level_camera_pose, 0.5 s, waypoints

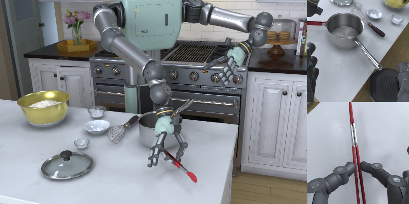R 58 596 1015, 18 82 -55, -91 -7 -41, 4, tips 0 -12 142, 23 83 143, 0 10 144, -23 83 143. L 242 404 1371, -79 57 -22, -32 -7 95, 126, tips 0 76 145, 23 -74 147, 0 -74 147, -23 -74 147. Camera 643, -1 36 93, 100 2 0
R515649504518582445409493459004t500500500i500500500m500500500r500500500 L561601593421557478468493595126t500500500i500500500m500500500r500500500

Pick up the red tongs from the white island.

R495650501530586459424495435000t500526484i500496502m500462473r500495502
